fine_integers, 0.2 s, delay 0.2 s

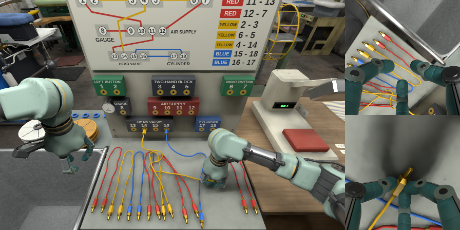R 448 -153 895, 0 0 -100, -98 19 0, 8, tips 0 -17 145, 6 7 142, -6 7 142. L 404 288 1099, 4 13 -99, 34 93 14, 27, tips 0 21 147, 19 -11 147, -19 -11 146. Base. Head 0 40. Camera 111 1 1530, 76 0 -65, 0 -100 0
44806,-15337,89468,-20027,24174,-7,792,0,-1699,14534,642,706,14238,-589,725,14239,40380,28839,109932,5413,30657,2113,2726,0,2144,14684,1885,-1102,14664,-1855,-1109,14646,0,0,0,19,7030

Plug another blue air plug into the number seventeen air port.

43692,-12097,91736,-17453,26101,-8,0,0,-1180,14388,846,463,14309,-790,434,14311,40376,28794,109946,5415,30658,2108,2761,0,2215,14655,1901,-1155,14704,-1842,-1107,14648,14,4,-1,22,7029
